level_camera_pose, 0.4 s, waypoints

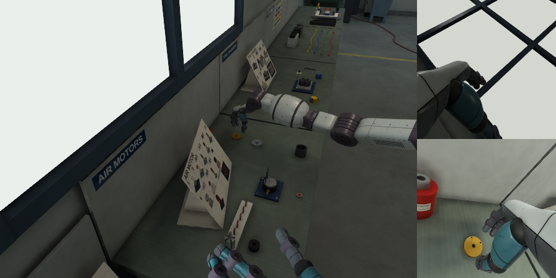R 155 923 1432, -1 100 1, -47 -1 88, 58, tips 21 18 154, 34 97 155, 10 97 155. L 65 402 280, -51 -17 84, 75 39 53, 119, tips 21 13 152, 30 -130 154, 6 -130 154. Base. Camera 1003, -1 58 82, 100 2 0
R539731608499600501453499588058t500500500i500500500m500500500 L516601320449483584575539553119t500500500i500500500m500500500 B500500500

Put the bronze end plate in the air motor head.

R536737609499600501453499588059
